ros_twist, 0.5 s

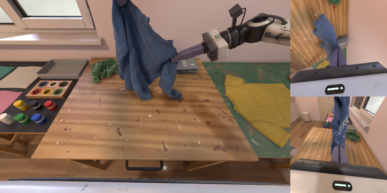R 549 -114 1069, 10 89 -45, 99 -11 1, 2. L 572 79 1251, 44 -42 -80, 88 3 47, 3. Base. Camera 147 1 1306, 63 1 -77, 1 -100 0

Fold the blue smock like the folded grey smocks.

right_twist: {linear: {x: -0.019, y: -0.013, z: 0.084}, angular: {x: -0.46, y: -0.15, z: 0.14}}
right_gripper: {position: 0.000}
left_twist: {linear: {x: -0.030, y: 0.043, z: -0.001}, angular: {x: -0.01, y: 0.02, z: -0.04}}
left_gripper: {position: 0.005}
cmd_vel: {linear: {x: 0.000, y: 0.000}, angular: {z: 0.000}}
